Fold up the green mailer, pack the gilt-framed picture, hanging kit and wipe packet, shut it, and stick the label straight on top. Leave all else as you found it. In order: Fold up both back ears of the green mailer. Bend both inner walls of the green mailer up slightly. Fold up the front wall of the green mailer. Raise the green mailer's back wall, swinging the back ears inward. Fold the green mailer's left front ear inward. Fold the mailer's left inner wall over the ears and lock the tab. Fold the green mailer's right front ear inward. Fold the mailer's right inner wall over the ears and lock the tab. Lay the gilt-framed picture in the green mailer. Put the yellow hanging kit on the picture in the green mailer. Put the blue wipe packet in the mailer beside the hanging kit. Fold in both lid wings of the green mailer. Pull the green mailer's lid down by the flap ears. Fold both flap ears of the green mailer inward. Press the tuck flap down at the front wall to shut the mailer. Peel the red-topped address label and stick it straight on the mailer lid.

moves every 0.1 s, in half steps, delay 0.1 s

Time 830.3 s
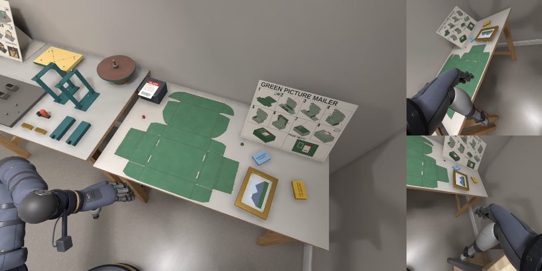C558 R495658224500600500585500553096t515488623i521606624m504606625r487607622l472604602e491638137 L433670289500600500415500447096t515512623i521394624m504394625r487393622l472396602e351658314

hold
R500498500 L500498500
R500492500e500492500 L500492500e500492500
R500484500e500484500 L500484500e500484500
R500478498e500478500 L500478498e500478500
R500472498e500472500 L500472498e500472500
R500466500e500464500 L500466500e500464500
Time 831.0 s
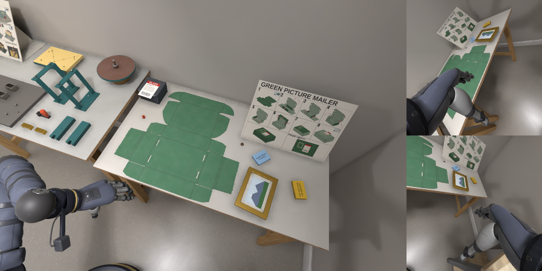C558 R495654224500600500585500553096t515488623i521606624m504606625r487607622l472604602e491633137 L433666289500600500415500447096t515512623i521394624m504394625r487393622l472396602e351653314

R500458500e500458500 L500458500e500460500
R498454500e498456502 L498452500e500456500
R498446500e498454502 L498446500e502454500
R500450500e498454502 L500450500e502454500
R502454500e500456500 L500456500e502456500
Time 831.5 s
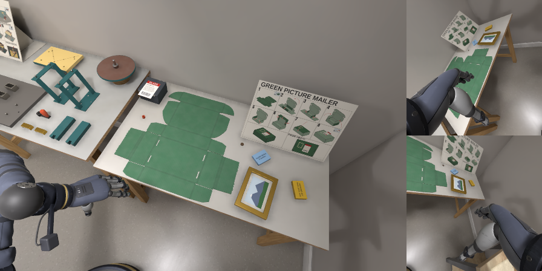C558 R495643224500600500585500553096t515488623i521606624m504606625r487607622l472604602e491624137 L433655289500600500415500447096t515512623i521394624m504394625r487393622l472396602e351644314

R502458500e500458500 L500458500e500458500
R500458500e500458500 L500458500e500458500
R498458498e500458500 L500458500e500458500
R498458498e500458500 L500458500e500456500
R500460500e500458500 L500460500e500458500
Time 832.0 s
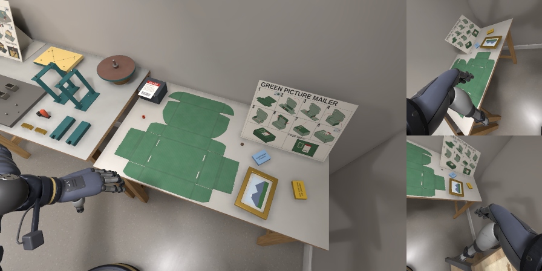C558 R495631224500600500585500553096t515488623i521606624m504606625r487607622l472604602e490612137 L433643289500600500415500447096t515512623i521394624m504394625r487393622l472396602e351632314

R502458500e500458500 L500458498e500458500
R500458500e500458500 L500458500e500458500
R500456500e500458500 L500456500e500458500
R500458500e500458500 L500458500e500458500
R500460500e500458500 L500460498e500458500
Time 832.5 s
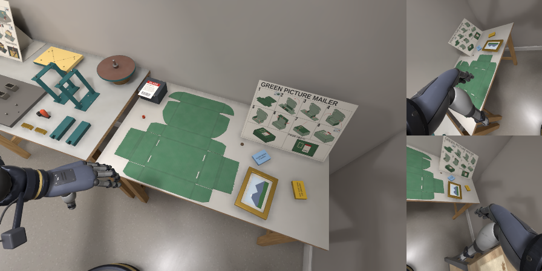C558 R495618224500600500585500553096t515488623i521606624m504606625r487607622l472604602e490599137 L433631289500600500415500447096t515512623i521394624m504394625r487393622l472396602e351619314

R500458500e500458500 L500458500e500458500
R500456498e500458500 L500458500e500458500
R500458500e500458500 L500458500e500458500
R500462500e500460500 L500460500e500458500
R500462500e500460500 L500460500e500460500
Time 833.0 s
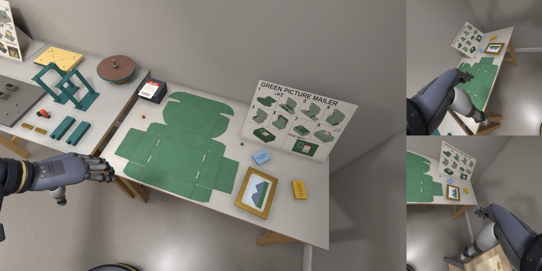C558 R495607224500600500585500553096t515488623i521606624m504606625r487607622l472604602e490587137 L433619289500600500415500447096t515512623i521394624m504394625r487393622l472396602e351607314

R500458500e500460500 L500458500e500460500
R500456500e500460500 L500458500e500460500
R500460498e500460500 L500460498e500460500
R500462498e500460498 L500462498e500460500
R500460500e500460500 L500460500e500460500
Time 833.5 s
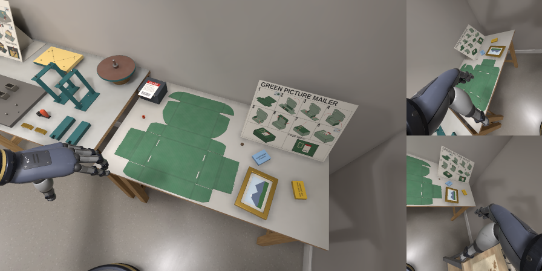C558 R495597224500600500585500553096t515488623i521606624m504606625r487607622l472604602e490579137 L433610289500600500415500447096t515512623i521394624m504394625r487393622l472396602e351599314

R500460500e500460500 L500460500e500460500
R500460500e500460500 L500460500e500460500
R500460500e500460500 L500460500e500460500
R500460500e500460500 L500460500e500460500
R498460500e500460500 L500460500e500460500
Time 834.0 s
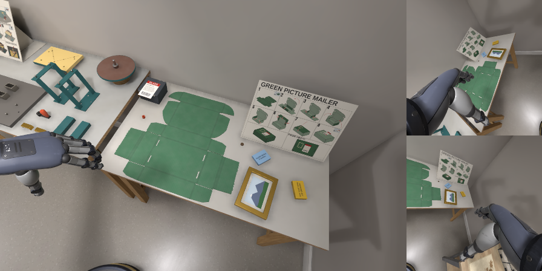C558 R495586224500600500585500553096t515488623i521606624m504606625r487607622l472604602e490566137 L433598289500600500415500447096t515512623i521394624m504394625r487393622l472396602e351586314

R498460500e500460500 L498460500e500460500
R500460500e500460500 L498460500e500460500
R500460500e502460500 L500460498e500460500
R500458498e502458500 L500458498e500458500
R500460498e502458498 L500458500e498458500
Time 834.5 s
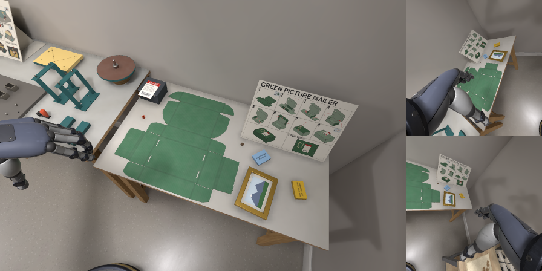C558 R495576224500600500585500553096t515488623i521606624m504606625r487607622l472604602e490557137 L433588289500600500415500447096t515512623i521394624m504394625r487393622l472396602e351577314

R500464500e502460498 L500464500e496460501
R500470500e502464498 L500472500e496464501
R500478500e502474498 L500478500e498474500
R500486500e500484500 L500484500e500486500
R500492500
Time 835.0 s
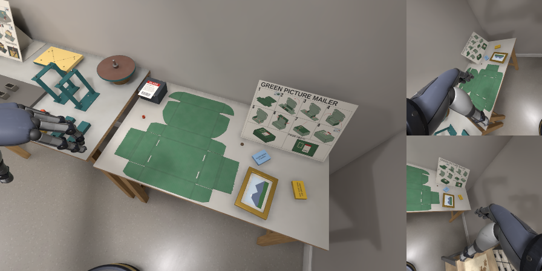C558 R495567224500600500585500553096t515488623i521606624m504606625r487607622l472604602e491547137 L433580289500600500415500447096t515512623i521394624m504394625r487393622l472396602e351567314

hold
hold
hold
B501500501
B506500506
B516500514
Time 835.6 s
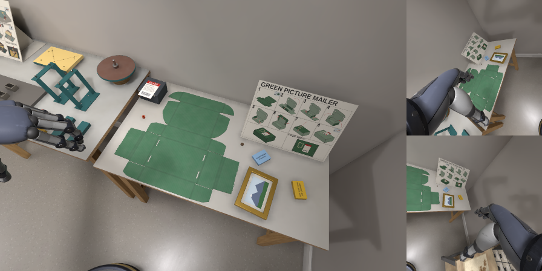C558 R495566224500600500585500553096t515488623i521606624m504606625r487607622l472604602e492547138 L433579289500600500415500447096t515512623i521394624m504394625r487393622l472396602e351567314

B526501523
L507504509 B536501531
B544501537
R505502509 B551502543
L500500502 B557503551
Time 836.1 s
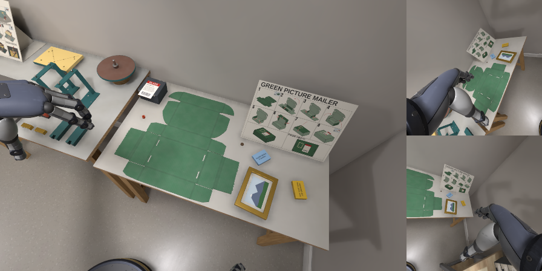C558 R504566247500600500579500562096t515488623i521606624m504606625r487607622l472604602e512547164 L436579304500600500421500439096t515512623i521394624m504394625r487393622l472396602e351567322

B563503555
B567503556
L501502506 B568504558
R501502504 B568504560
B567504557
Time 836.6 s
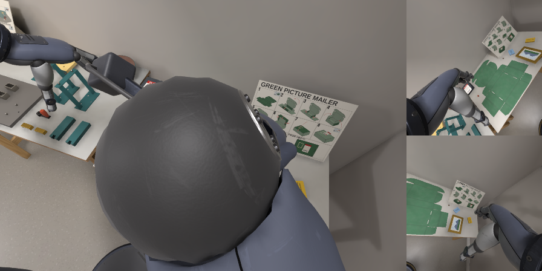C558 R515566294500600500564500577096t515488623i521606624m504606625r487607622l472604602e540547215 L435579335500600500436500423096t515512623i521394624m504394625r487393622l472396602e348567334

B565503554
B561503551
B555503548
B548502542
B540502533
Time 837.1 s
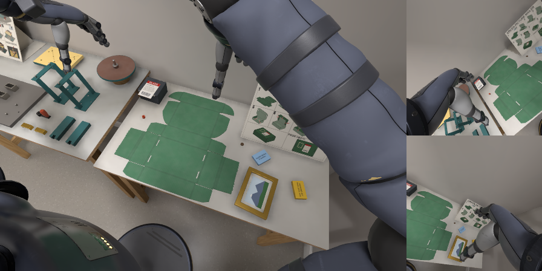C558 R515567335500600500549500587096t515488623i521606624m504606625r487607622l472604602e553546256 L430579362500600500451500413096t515512623i521394624m504394625r487393622l472396602e345567344

R499496492 B531501526
L499496492 B522501518
R501496490 L501496492 B512501509
B504501508
B499501519
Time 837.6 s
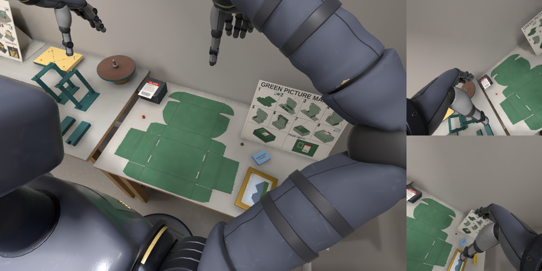C558 R513567356500600499541501591096t515488623i521606624m504606625r487607622l472604602e558547280 L426579375500600500459500409096t515512623i521394624m504394625r487393622l472396602e343567349

R497498494 B499501534
R492498501 L492500499 B500501540
B500501531
hold
R508502497 L508498499
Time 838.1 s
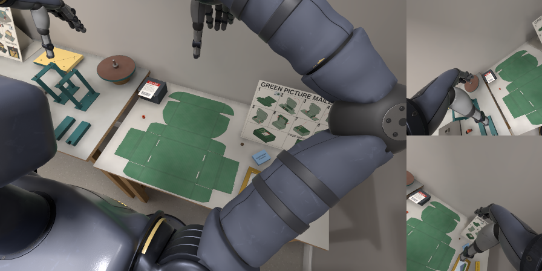C558 R502566362500600500532500595096t515488623i521606624m504606625r487607622l472604602e554547292 L413579372500600500468500405096t515512623i521394624m504394625r487393622l472396602e334567339

R513500492 L513496494
hold
hold
hold
hold
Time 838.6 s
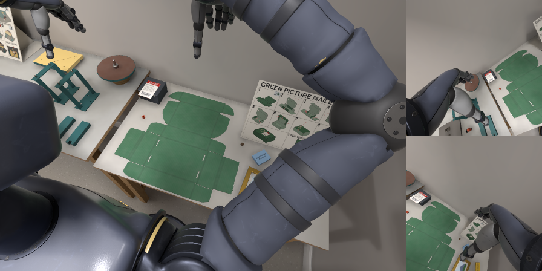C558 R503566361500600500532500595096t515488623i521606624m504606625r487607622l472604602e555547292 L414578372500600500468500405096t515512623i521394624m504394625r487393622l472396602e334567339

hold
hold
B500500500
Lm500503500
Li498500500m500520498r500513502l500503502
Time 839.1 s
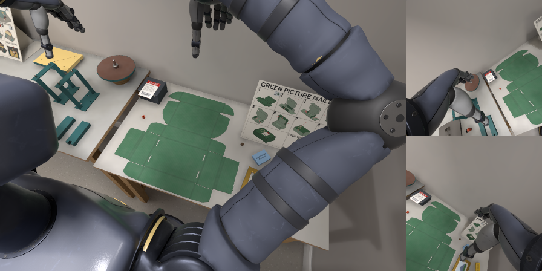C558 R503566362500600500532500595096t515488623i521606624m504606625r487607622l472604602e555547292 L414578372500600500468500405096t515512623i521394624m504394625r487393622l472396602e334567339

Li496500500m500547483r500546492l502524507
Li495500500m502555459r502561468l506556494
Lm502538455r503548450l507560465
Li498500500m502514469r502519456l504536454
Lr501503477l501507468
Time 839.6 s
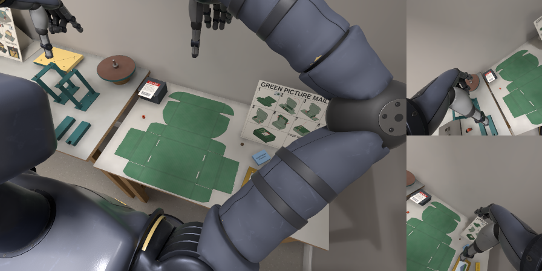C558 R502566362500600500532500595096t515488623i521606624m504606625r487607622l472604602e555547292 L414579372500600500468500405072t515512623i516396624m506456582r490460581l478460583e334567339

Lm500500496l500499487
Lr500500498
Rm500497500 Lr500500498l501500498
Ri498500500m500480498r500487501l500497502 Ll501500498
Ri496500500m500453483r500460494l502476507
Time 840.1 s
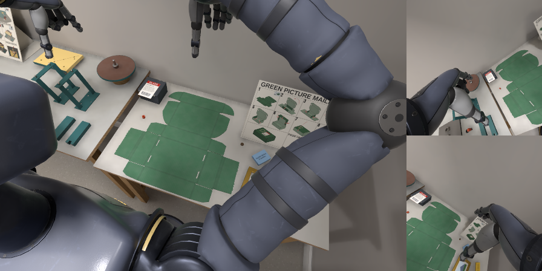C558 R502566362500600500532500595096t515488623i521606624m504606625r487607622l472604602e555547292 L414579372500600500468500405072t515512623i515394624m506456574r490460567l479461561e334567339

Ri495500500m502445459r502440468l506444494 Ll500500499
Rm503462455r503451451l507440465
Ri498500500m502486469r503477455l504464454
Rl501493468
Rm500500496r500500492l500501487
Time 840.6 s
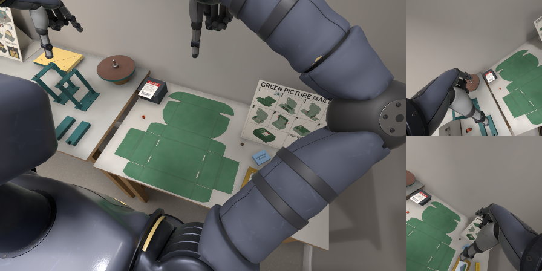C558 R502566362500600500532500595071t515488623i516604624m506544578r490540575l479537574e555547292 L414579372500600500468500405072t515512623i515394624m506456574r490460566l479461560e334567339

R500502500t500501500i500498500r500501497l501501495 Lt500498500i500501500
R508532501502490500500t500510501i500490501 L507528507502510500500t500490502i500509502
R519574504504476499500t500514501i500487501r500500499 L516566516504524499500t500487501i500512501
R525600507504468499500t500514499i500485494 L525592523504532497500t500487499i500515496
R527606508504466499500t500512493i500486487e553570477 L527596525504534497500t500489494i500512492
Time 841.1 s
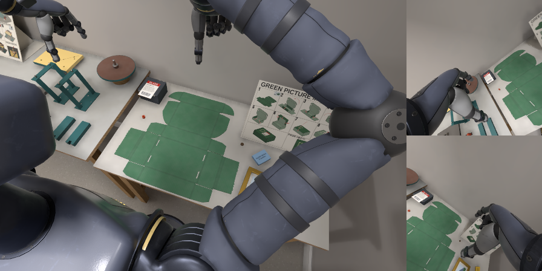C558 R505576362501600502521498598054t515499624i515593625m506544574r490540566l479539560e562556290 L416588374501600502458502409055t515501625i515406625m506456574r490460566l479461560e331573339

R527606508504466499500t500513485i500487484e549568471 L525596525504536497500t500489487i501513483
R525604505504466499500t501510485i501490489 L523594523506536497500t501489485i501511487
R525604503506466499500t501511489i501497495 L523594521506534497500t501489488i501509492
R525604505506464499500t500504496i500498499 L523594523506534497500t500495497i500503498m500500499
R527604507504466499500t500502498i500497500 L525596525504534497500t500497498m501500500
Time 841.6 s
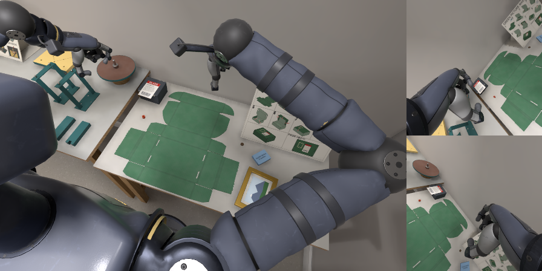C558 R511602364501600505492495600028t516517608i516575608m506544574r490540566l479539560e572571284 L422610380503600504433505426029t516484609i517425608m506456574r490460566l479461560e329582338

R527604507504466499500t500502499i500497499l500500499e522556469 L525596525504534497500t500493497i500506498m500500499l500500499e507524507
R525606507506466499500t500499500i500499500e518550469 L523596523506536497500t501485494i502514495m500500497r500500497l500500498e511520511
R525604507506466499500t500503500i501496499m500500499 L523594523506536497500t502478492i504520491l501500497
R525604505504466499500t500499500i500500501m500499500 L523594523506534497500t500504501i499495502m500500501r500500501l500500501
R527604507504466499500t500503499i500497499m500500499 L523594525506534497500r500500502l500500502
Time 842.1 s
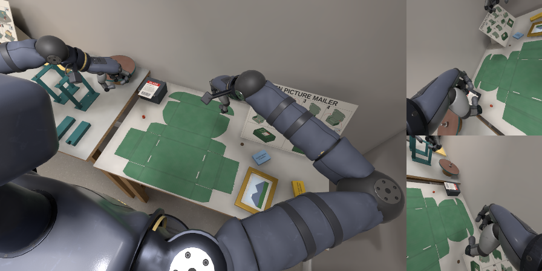C558 R518630366499600509461491592023t516520606i517572607m506544574r490540566l479539559e577587276 L429636387506600507413509451005t517467603i519439603m506456571r490460564l479461558e331589341

R527604507506466499500t500501500i499501500m500500501 L523594525506534497500
R527606507506466499500i500501500 L523596525504534497500m500500501r500500501
R527606507506466499500e495540507 L523594523504534497500
R525604507506466497500e490548513 L523594523506534497500
R525602507506466497500e486556516 L523594525506534497500
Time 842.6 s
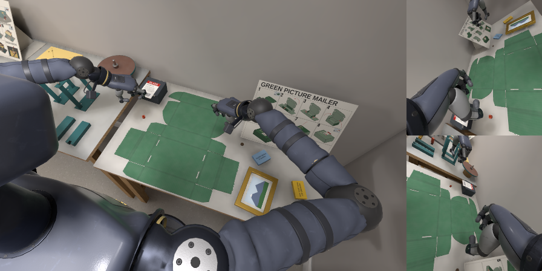C558 R525659368496599513434488574021t516522606i517572607m506544575r490540566l479539559e577599275 L435661393511599508403512481022t517478606i517427608m506456574r490460566l478461560e340599349

R525604507506466499500m500500499 L523594523506534497500
R525604507506468499500 L521596521506532499500
R523606503504474497500 L517598518506528499500
R516606502504482497500 L508600513504518499500e549560506
R512606498502490500500 L499602508502510500500e542556498
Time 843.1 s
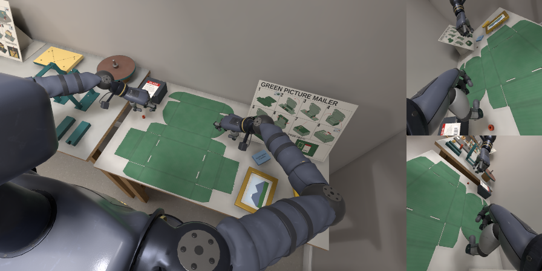C558 R532690370493599515415486551021t516521606i517572607m506544574r490540566l479539559e570620281 L442690400515599508402514512022t517479606i517427608m506456574r490460566l478461560e356619354

R508606497 L497604504e541558493
R506606497502498498500 L496604501e543562488
R502576500 L498574500e531544490
R500532498 L498532500502500500500e513518494
R500502500
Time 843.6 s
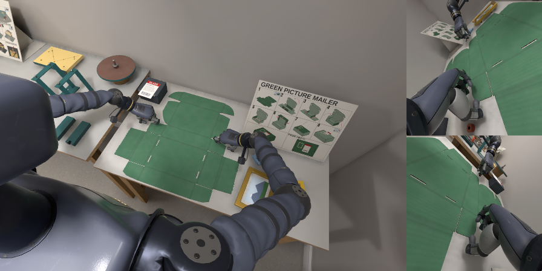C558 R533714369493598516413486548021t516521606i517572607m506544574r490540566l479539559e562632284 L441713400515599507402514515022t517479606i517427608m506456574r490460566l479461560e365631352

R500496498500500500500 L500498498
hold
R500500502
R500508502 L502508502
R500520502 L506518501
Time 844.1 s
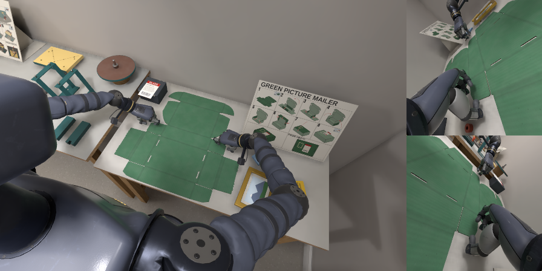C558 R533714369493598516413486548021t516521606i517572607m506544574r490540566l479539559e562632284 L441714401515598508402514515022t517479606i517427608m506456574r490460566l479461560e365631352

R500526500 L508526497
R500528500 L502528498
R500520500 L500520500
hold
Lt500501502
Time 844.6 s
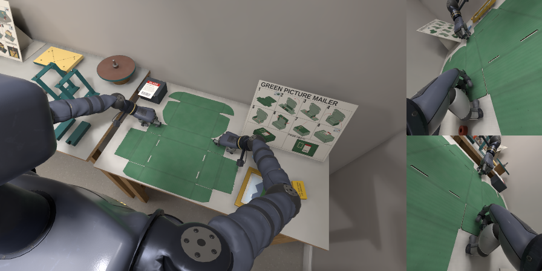C558 R533719370493598516413486548021t516522605i517572607m506544574r490540566l479539559e558635286 L442719401515598508402514515021t517478605i517427608m506456574r490460566l479461560e369634351

Rt501498501
hold
R496502501t501498502 L504504499t500502502
R492496503 L508500497t500502503
R490496503t502498502 L512498496
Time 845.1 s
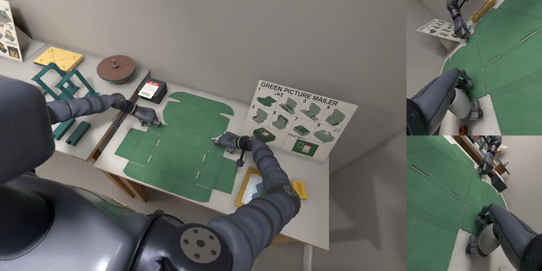C558 R533719370493598516413486548022t516521606i517572607m506544574r490540566l479539559e559635286 L442718401515599509402513515022t517479606i517427608m506456574r490460566l479461560e369634352

R491498505 L512500496
R499498506t501500501 L516500500
R511500509 L523502503
R520500512 L529502508t500499500
R520502514t500502499 L530502510t500498499
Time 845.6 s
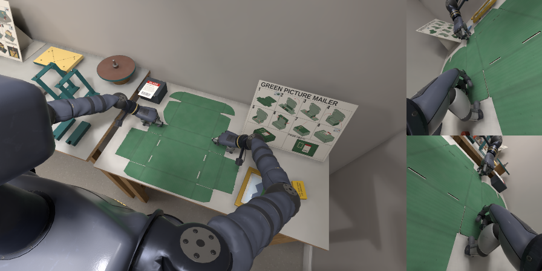C558 R533718371493598516413486548024t517519608i517572607m506544574r490540566l479539559e558635287 L445718401515599509402513515024t516481608i517427608m506456574r490460566l479461560e371634352

R520502514t500503498 L528502510
R520500512 L527502508t500497499
R519500506506494497500 L515502506506506497500t500497499
R516498498511486494500t500503499e506496499 L498500502512514496500t500496499
R511498492509486495500t499503499 L490500499512514496500t501496499
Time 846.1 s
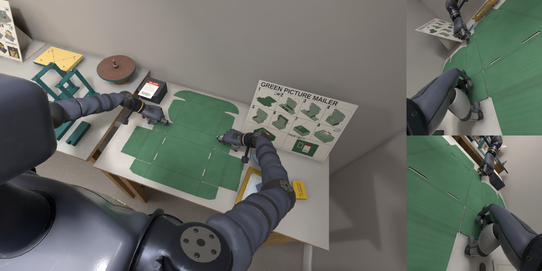C558 R539718373493598518412486545022t517520607i517572607m506544574r490540566l479539559e557635289 L451718403516598511403514518023t516480607i517427608m506456574r490460566l479461560e376636353

R505498495506494497500t499501500
Rt500499500 Lt500501500
Rt500499500
hold
R502502500 L500502500
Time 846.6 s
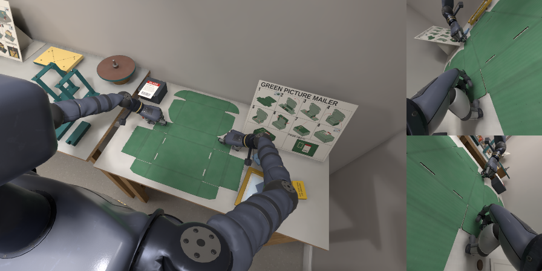C558 R540718373494597522409486540021t517521606i517572607m506544574r490540566l479539559e557635288 L450718404518597514404514524022t517478606i517427608m506456574r490460566l479461560e375636353

R502504498 L498504500
R498504498 L502504500
R490502503 L508504497
R487502506 L511504494e507494505
R487500506 L513502494e507494505
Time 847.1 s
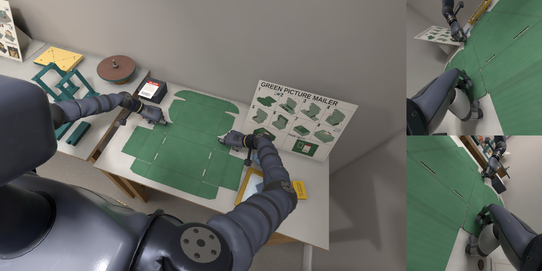C558 R539719373494597522409486540022t517521606i517572607m506544574r490540566l479539559e557635289 L451718403518597514404514523022t516479606i517427608m506456574r490460566l479461560e376636353

R490496503 L512498496
R492490503t500501500 L509492495
R492480503 L510482497
R490472503 L510474497
R486468504t500503499 L513468494
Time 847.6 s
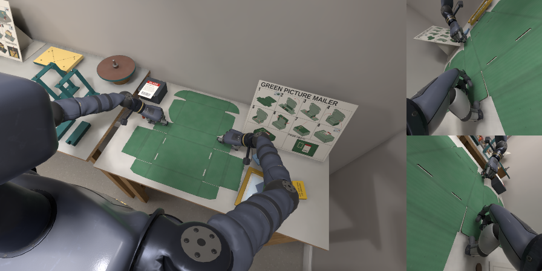C558 R538716373495598522409486540024t516519607i517572607m506544574r490540566l479539559e559633287 L452716403517598514404514523024t516481608i517427608m506456574r490460566l479461560e375633354

R482466504 L517466492t501497498
R479466507t501504498 L521466491
R475468507 L525466491t501496498
R471470510t501505497 L529470488
R469474510t501505498 L531474488t501495498
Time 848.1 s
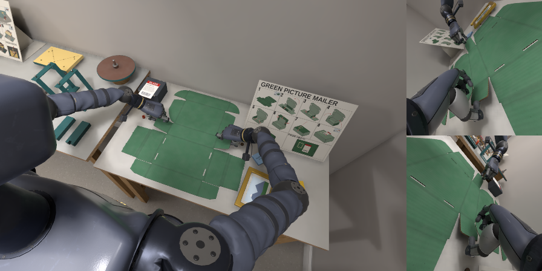C558 R536708374495597522409487540024t516519607i517572607m506544574r490540566l479539559e562630286 L454708402517597514404514523024t516481607i517427608m506456574r490460566l479461560e372630356

R467482510t501505499e503486510 L535480487
R465488511 L537488487
R463494513 L538496485t501497500
R463502513 L538504485
R463508513t502502501 L538508485498502500500t502499502e523498507
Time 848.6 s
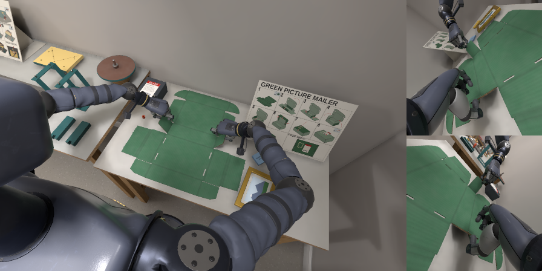C558 R528700377495597522409486540020t516523604i517572607m506544574r490540566l479539559e563626289 L462700400518597514404514523020t516477604i517427608m506456574r490460566l479461560e374626358

R465512513t502501502 L539514487
R467516512t503499503 L535518487t503501503
R469520510t503496504 L531522488t502503504
R473518510t502494505 L527520488t502506505
R477512507t502491506 L521516491t502509506
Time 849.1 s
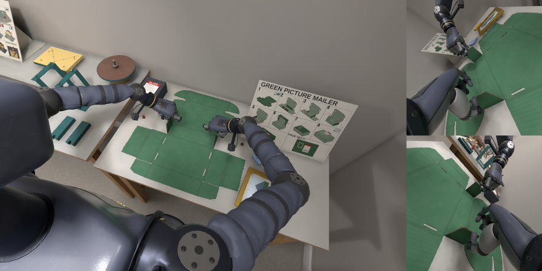C558 R520699380495597522410486540015t516528602i517572607m506544574r490540566l479539559e561626292 L470699397518597514404514524015t516472602i517427608m506456574r490460566l479461560e379625360

R475504511503500504500 L527506492499498496500t501506503
R471504508503500508500t500497501 L529504490499500492500t500503501
R473514506506500513500t499499500 L527512488498500484500
R475522507509500521500 L525522489495500478500t499500500
R481528507512500527500t499501499 L519530493492500471500t499500499
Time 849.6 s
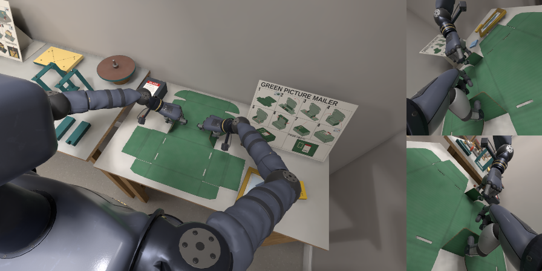C558 R512703382487596524411478539024t518519608i517572607m506544574r490540566l479539559e556633293 L478703394525596512405522524025t518481608i517427608m506456574r490460566l479461560e384633356

R485532506514500530500 L517532494492500467500t499499499
R488534504514502528500t499501499 L511534494494500469500
R488534504511502523500t499501499 L509532495495500476500t500498499
R492530503508500513500e465522511 L508532497496500486500
R494526501t500501500e478510513 L506528499499500494500
